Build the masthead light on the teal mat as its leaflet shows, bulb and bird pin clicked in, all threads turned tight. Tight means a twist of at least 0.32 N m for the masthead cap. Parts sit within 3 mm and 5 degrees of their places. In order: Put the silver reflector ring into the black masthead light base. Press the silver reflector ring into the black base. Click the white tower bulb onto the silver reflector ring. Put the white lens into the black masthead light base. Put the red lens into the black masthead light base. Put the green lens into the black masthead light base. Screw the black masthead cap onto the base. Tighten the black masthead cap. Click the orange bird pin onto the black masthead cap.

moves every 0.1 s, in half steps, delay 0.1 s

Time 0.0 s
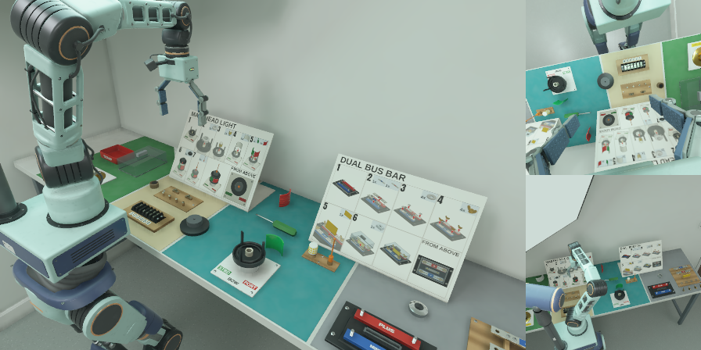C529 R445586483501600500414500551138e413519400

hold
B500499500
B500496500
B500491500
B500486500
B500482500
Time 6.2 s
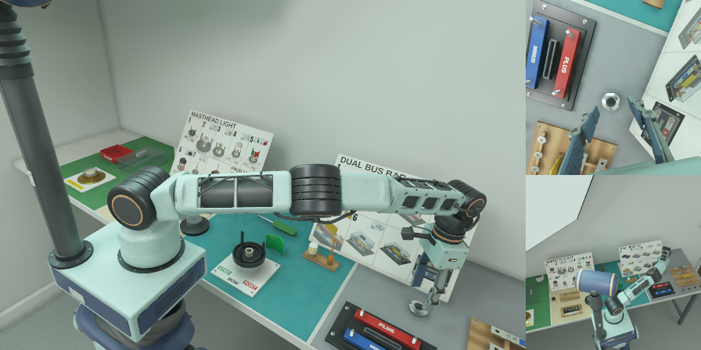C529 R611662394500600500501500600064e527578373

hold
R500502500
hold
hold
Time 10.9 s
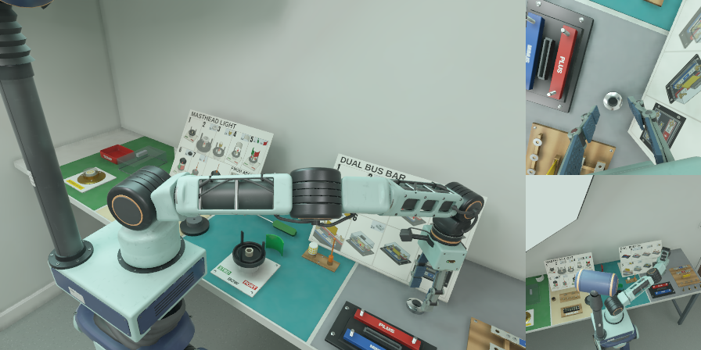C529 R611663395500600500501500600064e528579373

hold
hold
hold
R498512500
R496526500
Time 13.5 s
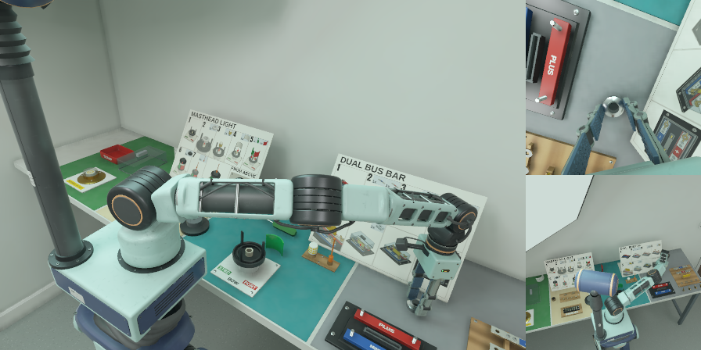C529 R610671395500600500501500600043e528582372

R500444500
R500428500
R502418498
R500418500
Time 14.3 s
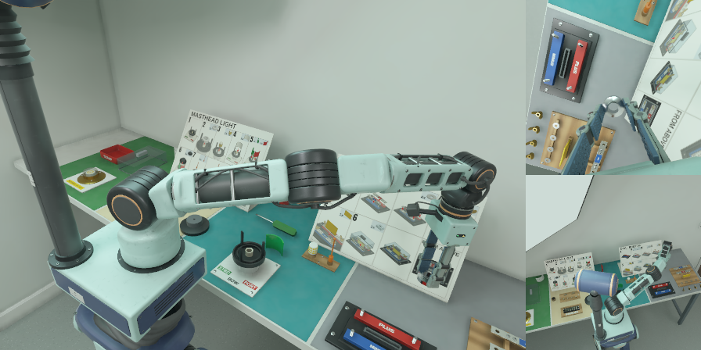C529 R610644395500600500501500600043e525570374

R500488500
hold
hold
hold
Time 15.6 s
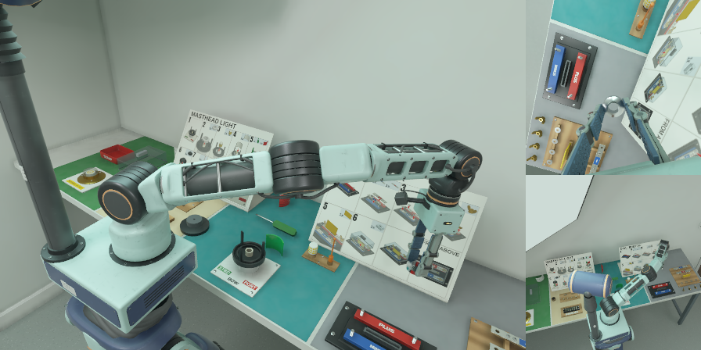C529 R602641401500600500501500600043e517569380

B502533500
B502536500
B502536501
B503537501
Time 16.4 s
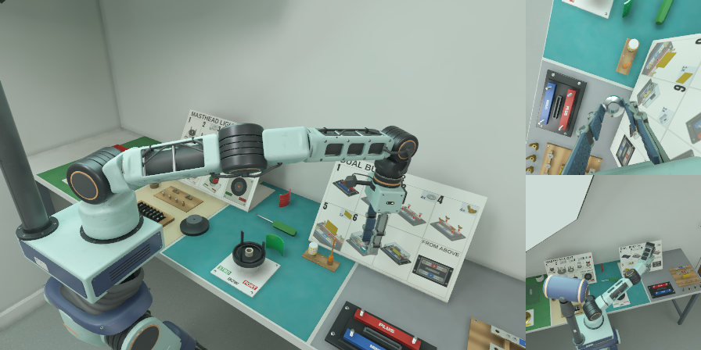C529 R577641418500600500501500600043e492569397

B502532501
B502529501
B502526500
R500500500 B502522500
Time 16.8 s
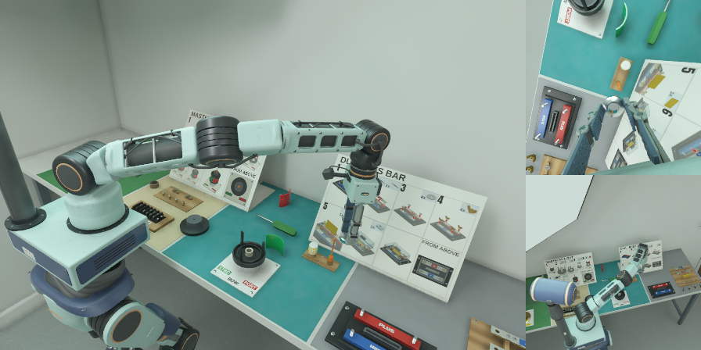C529 R565640427500600500501500600043e480569405

B501518500
B501513500
B501509500
B500505500
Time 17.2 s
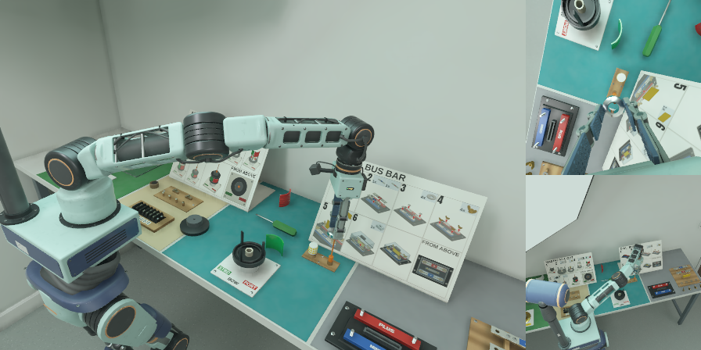C529 R558640431500600500501500600043e474569410

hold
hold
hold
hold
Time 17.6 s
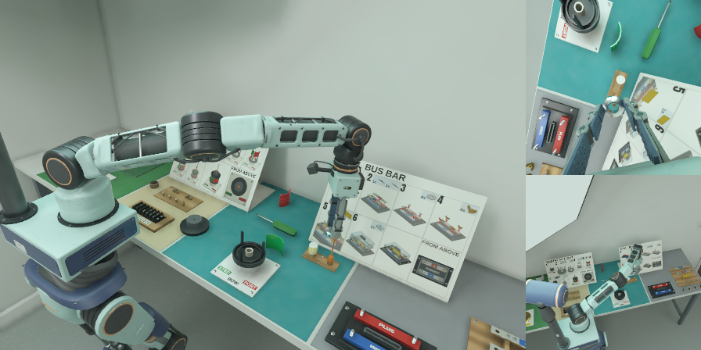C529 R558640432500600500501500600043e473569411

R496500500
R484498499
R464496497
R438494493
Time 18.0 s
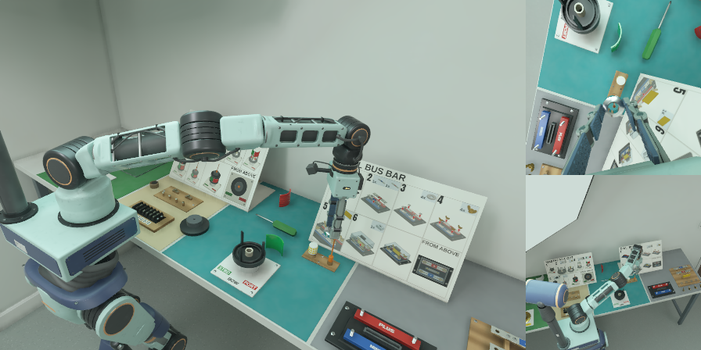C529 R556641432500600500501500600043e472568409

R416494492
R404492493
R400492493
R400492493
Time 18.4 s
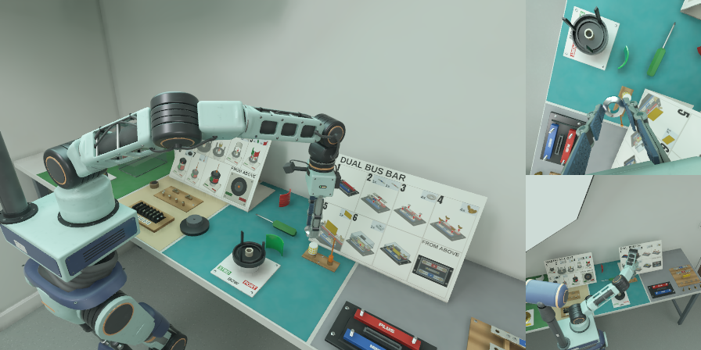C529 R540639431501600499501501600043e460554396

R398492493
R398492493
R402492493502502502500
R408492493
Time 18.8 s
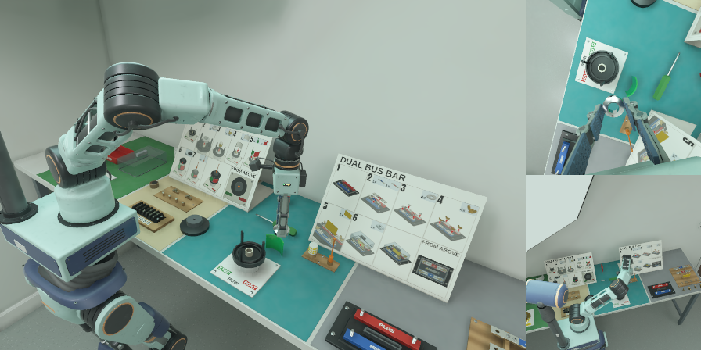C529 R518638429501600499501501600043e445542387

R418496494
R440504496
R464512497
R486514499
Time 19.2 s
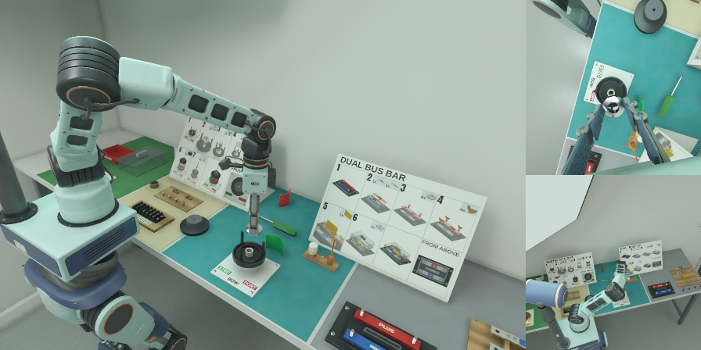C529 R500638428501600500501500600043e432533384

R496510500
hold
R500502500
hold
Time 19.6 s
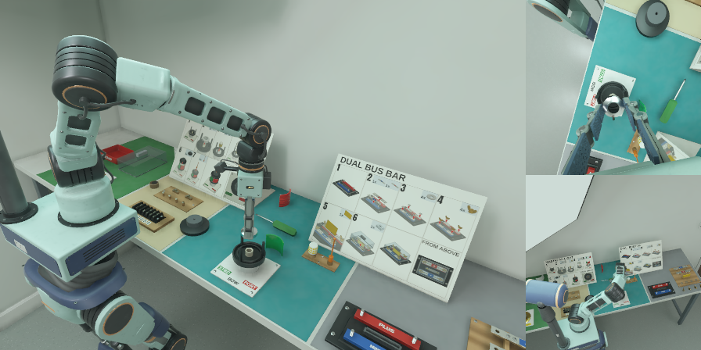C529 R498640427500600500501500600043e432533384

hold
hold
R502516498
R502536496
R502548496
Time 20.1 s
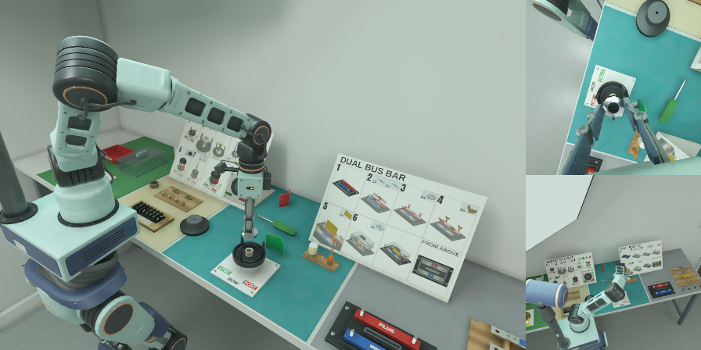C529 R498641427500600500501500600043e432534384

R500550498
R500544500
R500536500
R500526500
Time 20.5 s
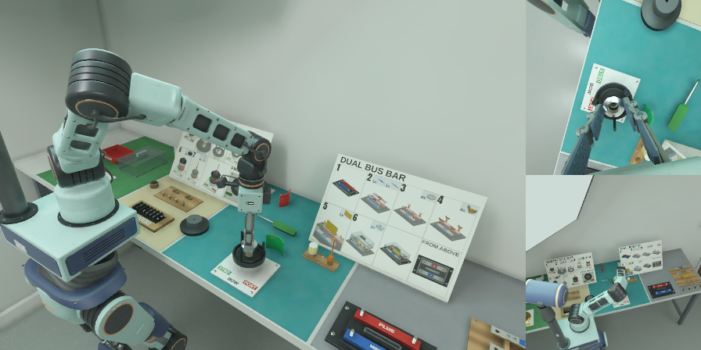C529 R499652427500600500501500600043e437538383

R498518500
R500510500
hold
hold
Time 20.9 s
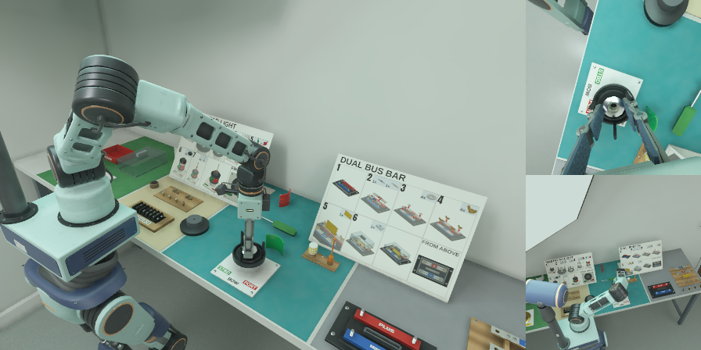C529 R499656427500600500501500600043e439540383

hold
R500506500
R500512500
R500510500
R498504500500500500510
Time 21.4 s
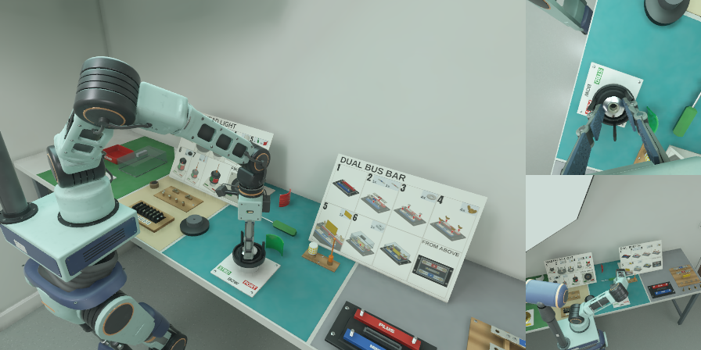C529 R499658427500600500501500600043e440541382

R498502500500500500507
hold
hold
hold
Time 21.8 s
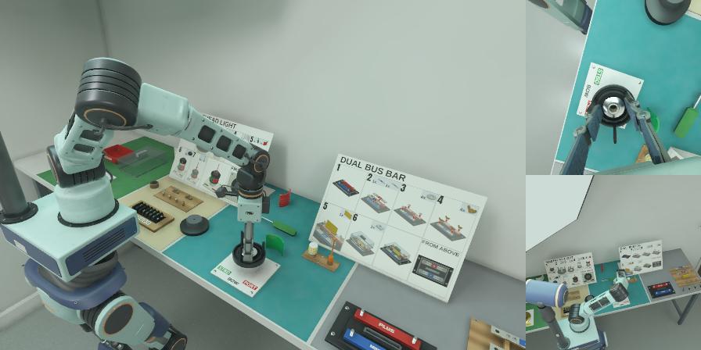C529 R499658427500600500501500600050e440541382

hold
R502482500
R502458500
R502432500
R510418503500500500493
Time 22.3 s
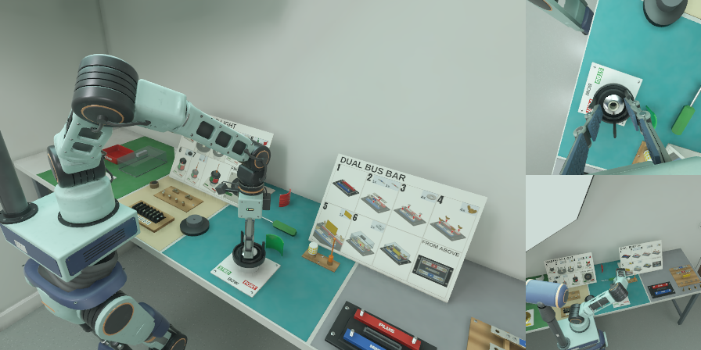C529 R499654427500600500501500600050e438539383

R543434511
R579464522
R600490529
R604504530
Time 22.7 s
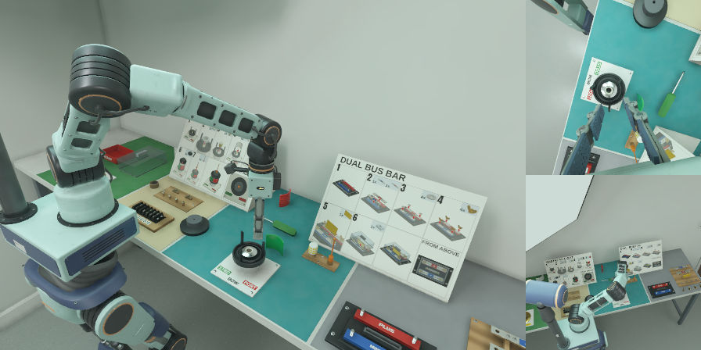C529 R507640429500600500501500600043e439538386

R602508530
R602510530
R604510530
R598516527
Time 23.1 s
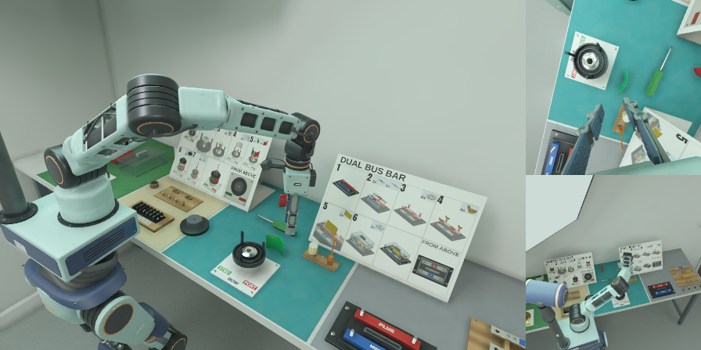C529 R530641436499600500501500600043e456550394

R576538524498498498500
R549562516
R526560506
R508546501
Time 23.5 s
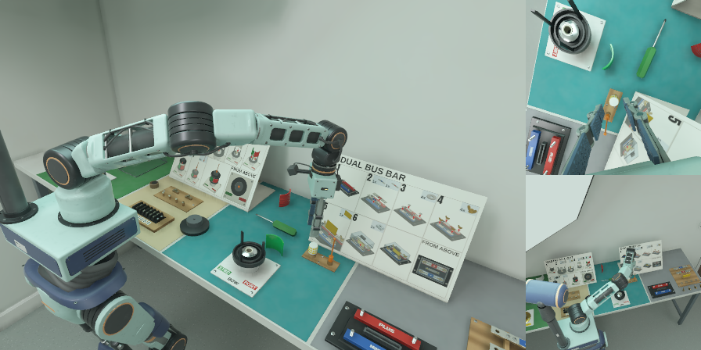C529 R546649441499600500501500600043e469564405

R500526500
R500512498
R500506498
hold
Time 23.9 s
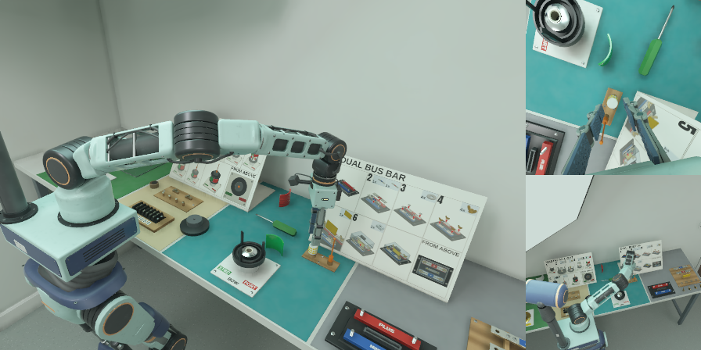C529 R547655441500600500501500600043e470567405

hold
hold
R500512500
R500526498
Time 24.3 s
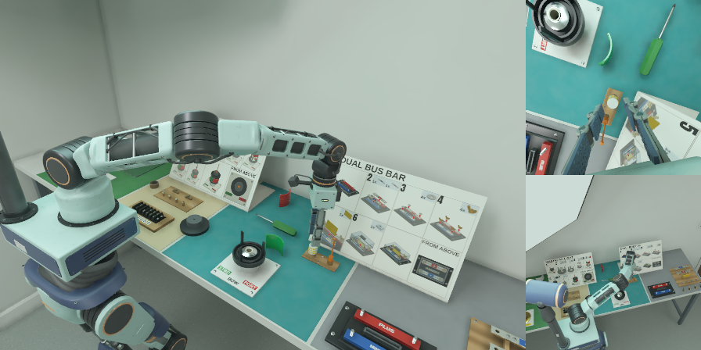C529 R547656441500600500501500600043e470567404

R500534496
R500532498
R500526500
R498522500
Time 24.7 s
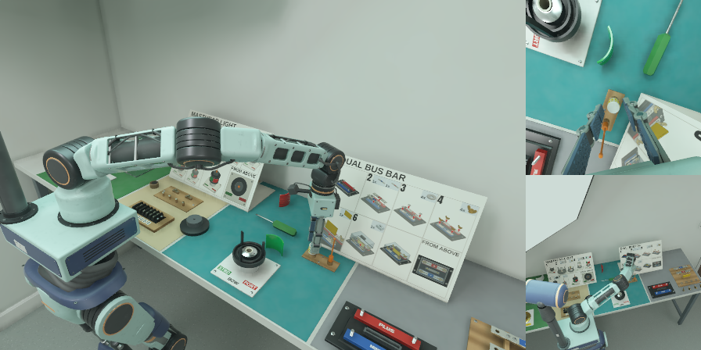C529 R547663440500600500501500600043e471570404

R500514500
hold
hold
R500500500500500500472
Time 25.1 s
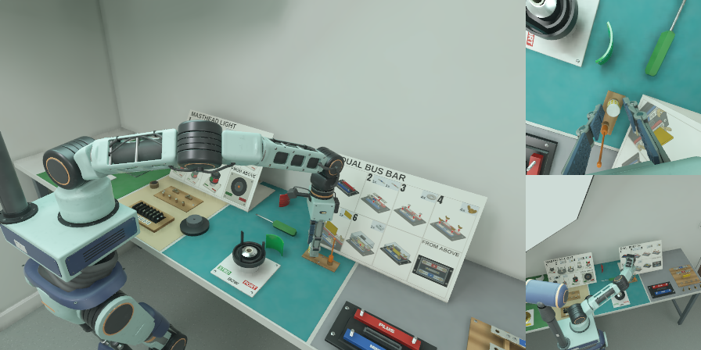C529 R547665440500600500501500600043e472572404

hold
hold
hold
hold
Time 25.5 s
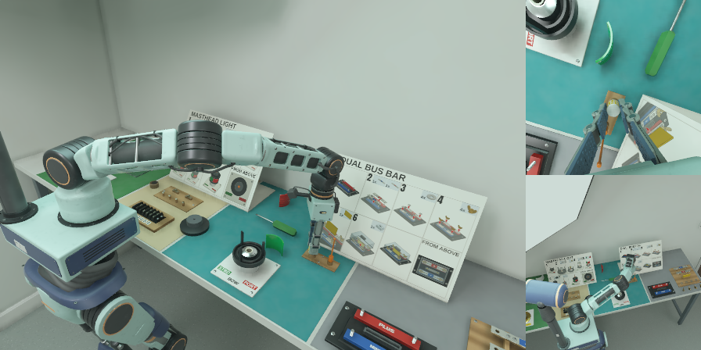C529 R547665440500600500501500600025e472572404

hold
hold
hold
R500486500
R500470500
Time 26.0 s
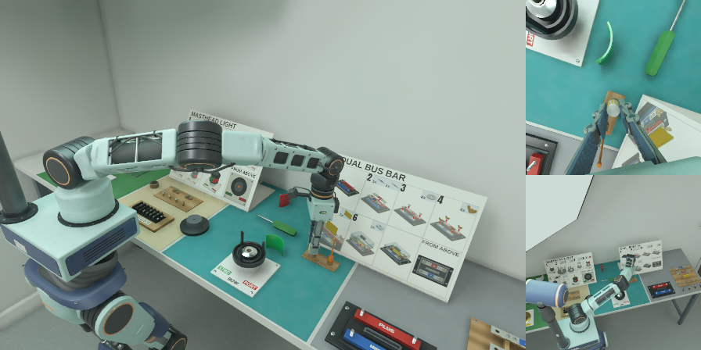C529 R547665440500600500501500600024e472572404

R500454500
R500444498
R500424498
R498408498
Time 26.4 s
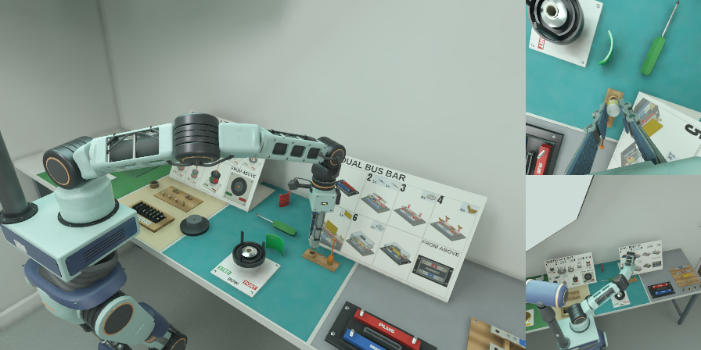C529 R547656440500600500501500600024e470567404

R480410497
R459424489
R433454481
R414480476
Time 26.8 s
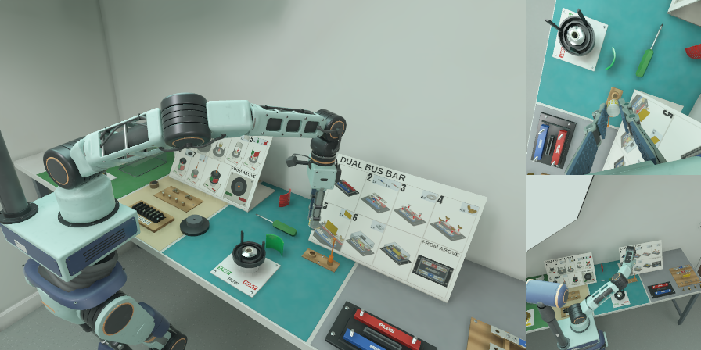C529 R543638439501600500501500600024e464556402

R404492473502502502500
R402494473e427442459
R404494473
R404494475
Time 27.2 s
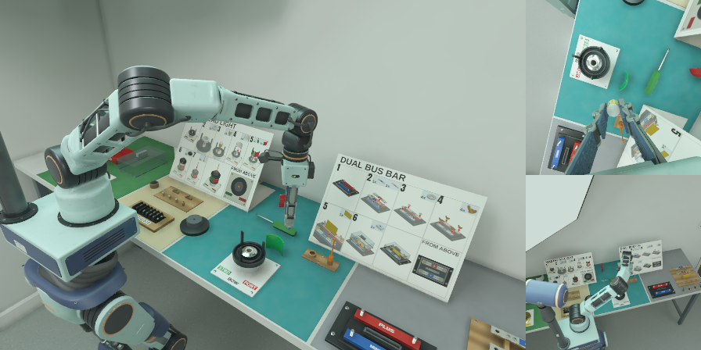C529 R523635433501600500501500600024e449543391

R410496475
R419498478
R441506486
R465514491
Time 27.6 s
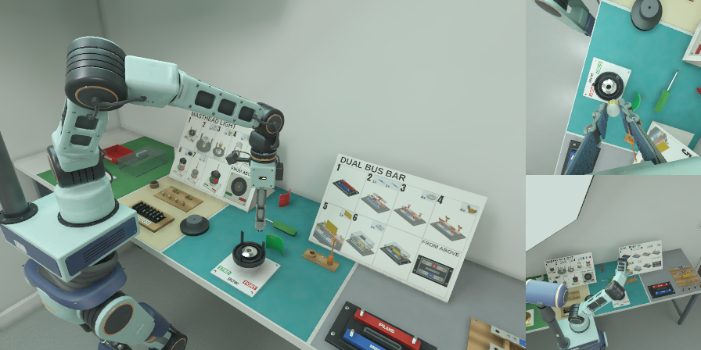C529 R504634428501600500501500600024e433533386

R484514495
R496510498
hold
hold
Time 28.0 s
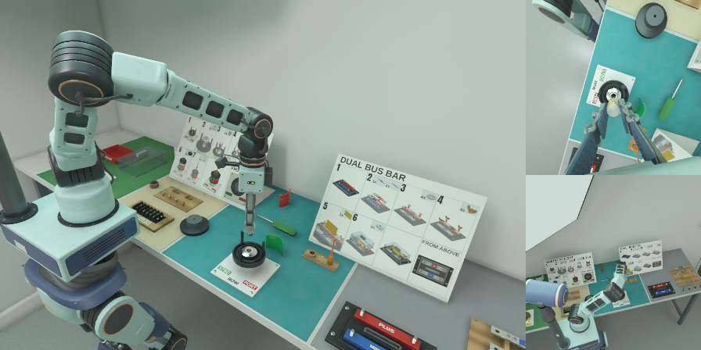C529 R499636427500600500501500600024e430532385

R500500500
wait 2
R498518502
R496534502
R498546502
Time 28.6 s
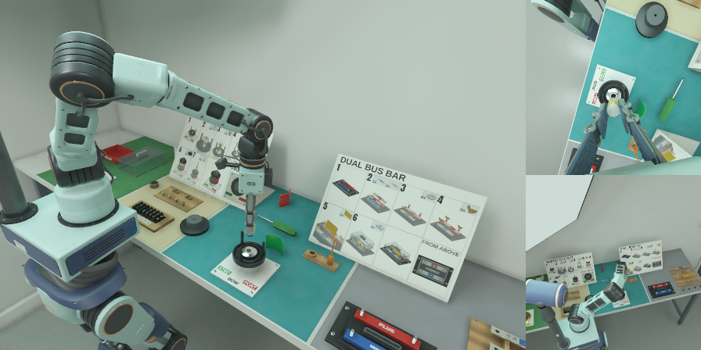C529 R499638427500600500501500600024e431532385

R500548500500500498500
R500542500
R500532500
R500524500
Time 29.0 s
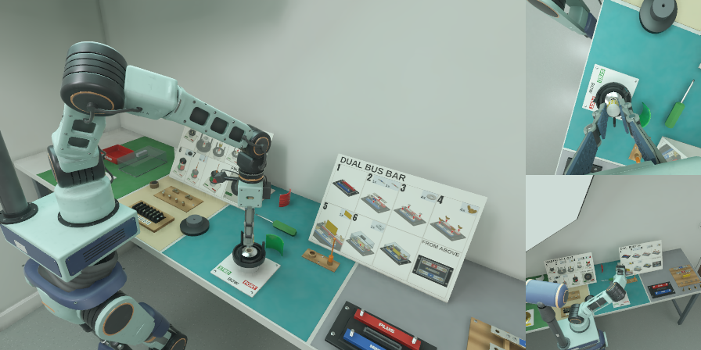C529 R498648427500600500501500600024e435536384

R500518500
hold
hold
hold
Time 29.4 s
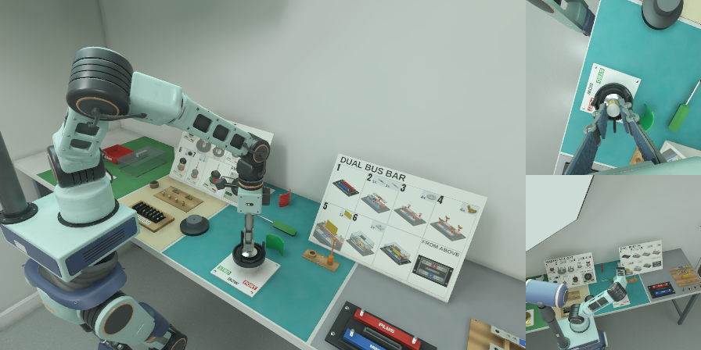C529 R499652427501600499501501600024e437537384

R498506500
R500512502
R500514502
R498514502
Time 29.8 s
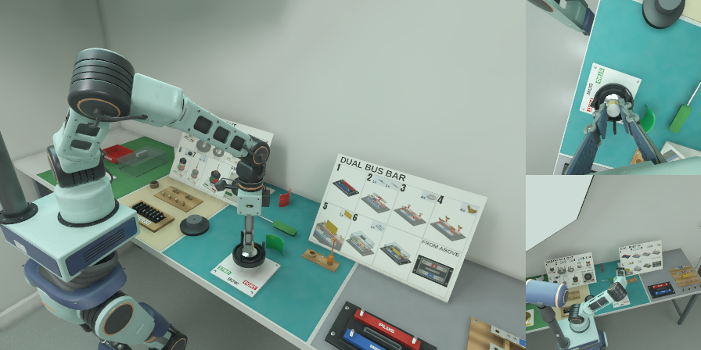C529 R499653427501600499501501600024e437538384

R498516502
R498522502
R498528500
R498532500
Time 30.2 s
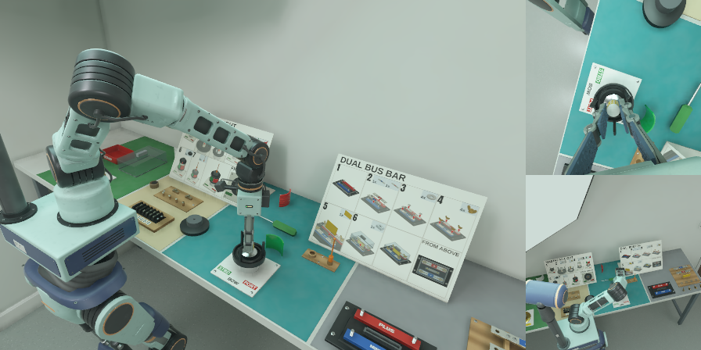C529 R499654427501600499501501600024e438538384

R498532502
hold
hold
hold
R498514502
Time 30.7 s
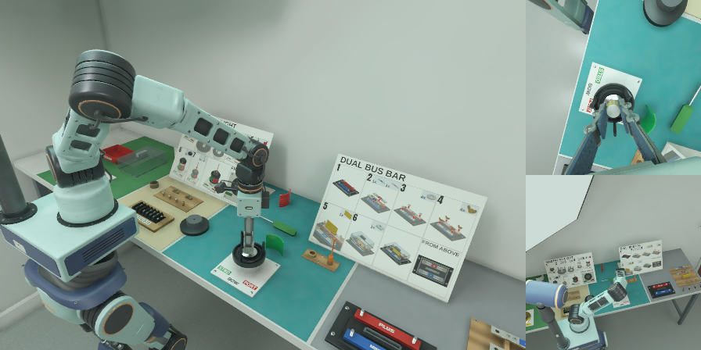C529 R499655427502600499501501600024e438538384

R500502500
R500498500
hold
R500496500
hold
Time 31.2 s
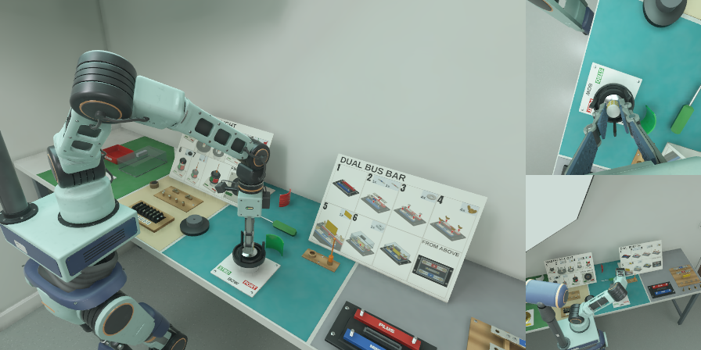C529 R499655427501600499501501600024e438538384

hold
R500496500502500500511
hold
hold
hold
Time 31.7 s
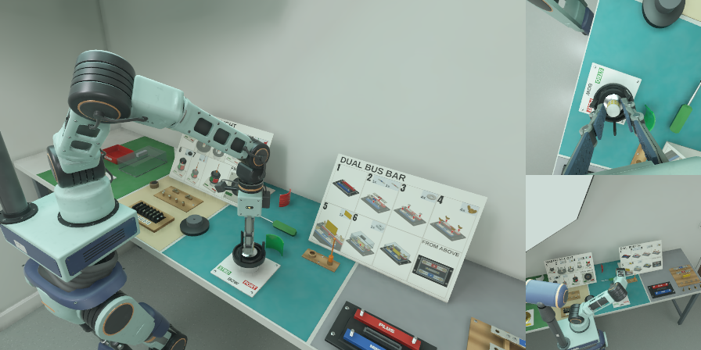C529 R499654427501600500501500600035e438538383

hold
hold
R500482500
R498460502498500500509
R491438513
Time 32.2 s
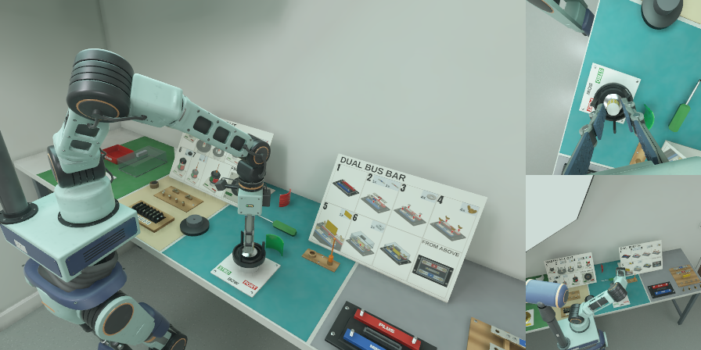C529 R499651427501600500501500600035e437538383

R482430533500500500500
R466450560500500498500
R452480581
R447498594500500498500
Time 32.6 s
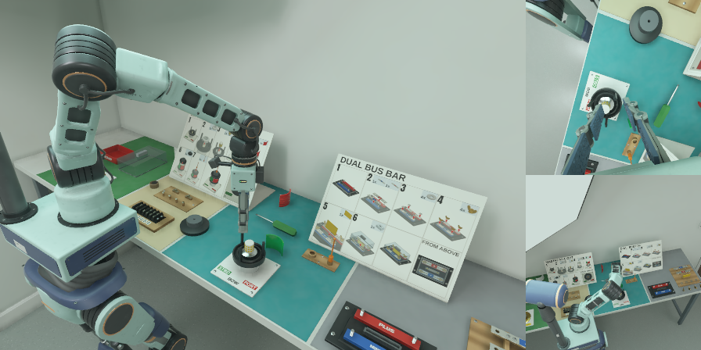C529 R493639436502600500501500600044e430530388

R445502596500500498500
R445502594500502496500
R445502594
R447502592502500498500
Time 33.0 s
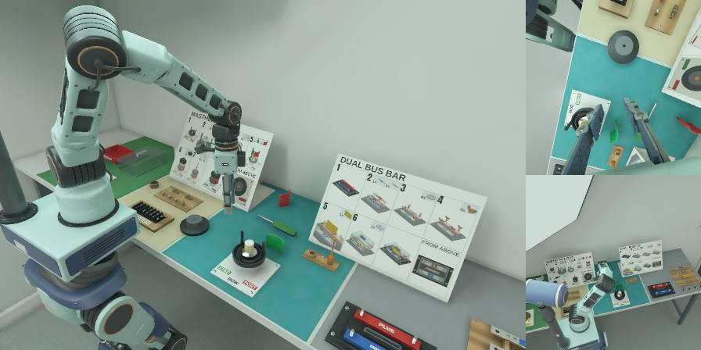C529 R481640457505600499502501600044e430524400

R447502592502500498500
R445502590502500496500
R441502590500500496500
R439502590
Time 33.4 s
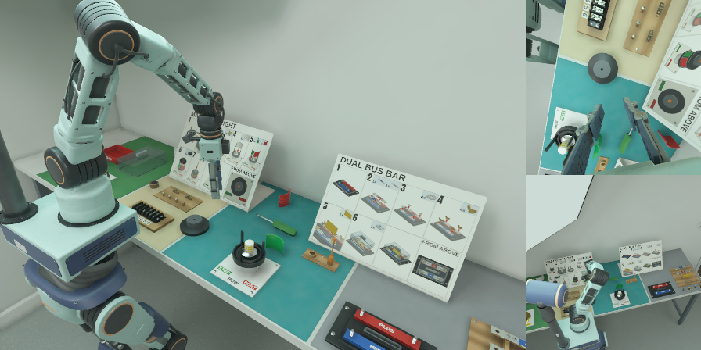C529 R469640477508600499502500600044e430520413

R439502590500500498500
R440502586502502496500
R436502584502502496500
R434502583
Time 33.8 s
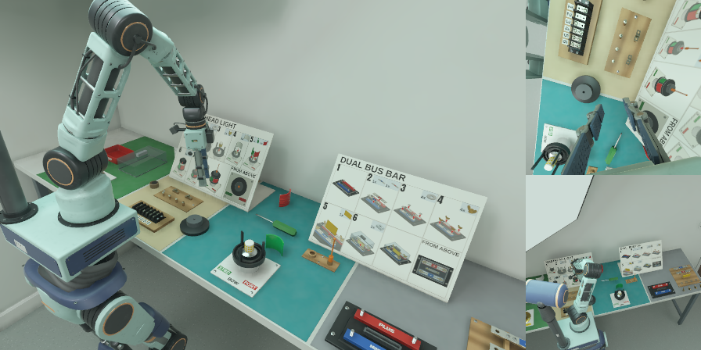C529 R455641497510599499503500600044e431518427

R434502583500500498500
R434502583500500496500
R432502585
R434502585500500498500
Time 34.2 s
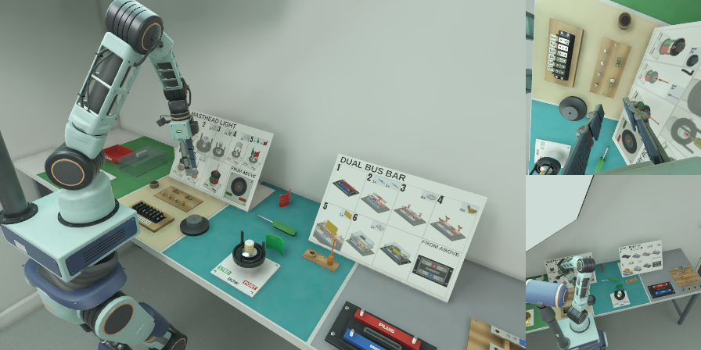C529 R440641515513599499504500600044e433520443

R436502586500500496500
R434502585502500496500
R432502585502500496500e512540579
R432502585e522554582
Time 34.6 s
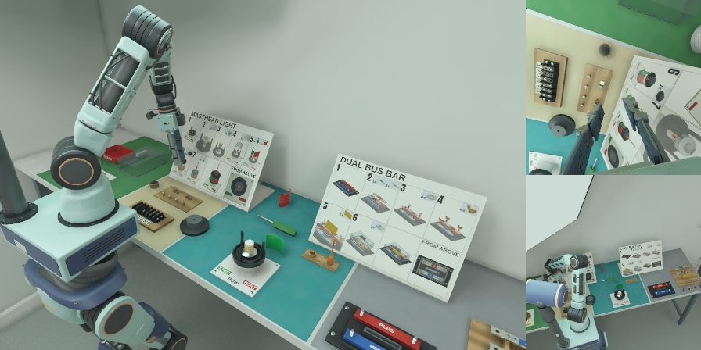C529 R425641534515599499504500600044e434525460

R436504586502500496500e514560585
R437502588502500496500e504564587
R441502588500500496500e496566584
R463502569e509570567
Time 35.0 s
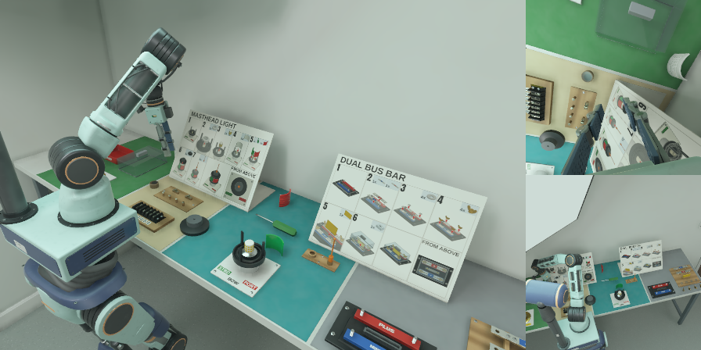C529 R411642553518598499505500600044e436538479

R482502551502498498500e531582548
R493500542e547608542
R495500540502500498500e547634544
R500502526e534616533
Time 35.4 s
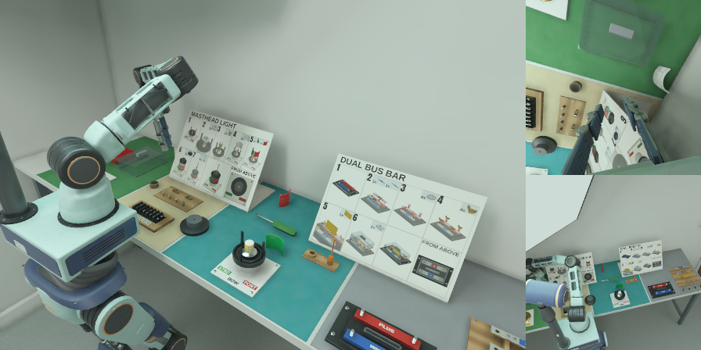C529 R406642564519598499504500600044e441558492

Re517562513
R502498500
hold
hold
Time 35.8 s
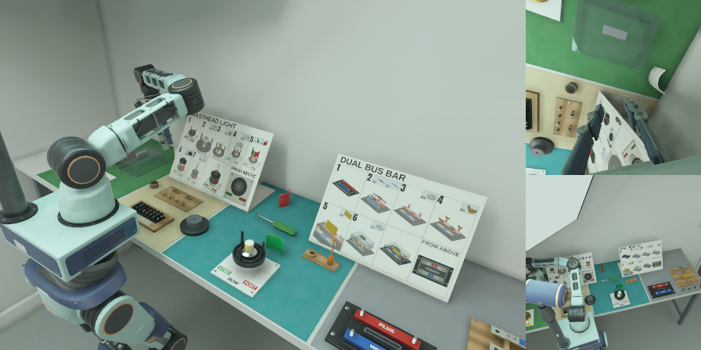C529 R407642566519598499505500600044e446573497

Re504512500
R500502500502502500500e506520502
Re504516502
R500500500500500500500
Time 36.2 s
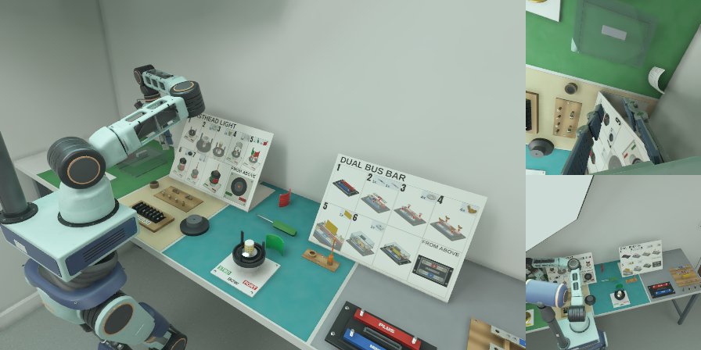C529 R407642566519598500506499600044e446575497

hold
hold
R500484500e496482498
R502468500e492464493
R500464498e491458491
